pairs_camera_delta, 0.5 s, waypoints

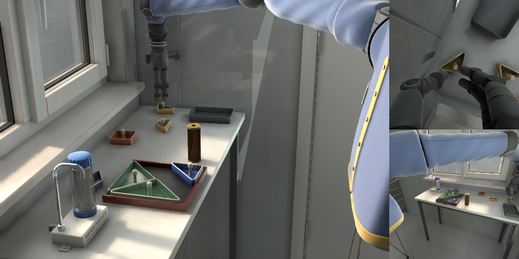R -135 -141 2140, 0 94 34, 18 33 -93, 22, tips 0 -23 176, 15 22 178, -15 21 178. Base. Camera 746, -2 -93 -37

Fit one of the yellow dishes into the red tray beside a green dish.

position x=+2 y=+23 z=+6 rotation rx=+0.3 ry=+0.0 rz=+0.1 grip=-9 thumb thumb_x=+0 thumb_y=+4 thumb_z=+0 index index_x=+0 index_y=-5 index_z=+0 middle middle_x=+0 middle_y=-4 middle_z=+0 | base forward=+0 left=+0 turn_left=+0.0
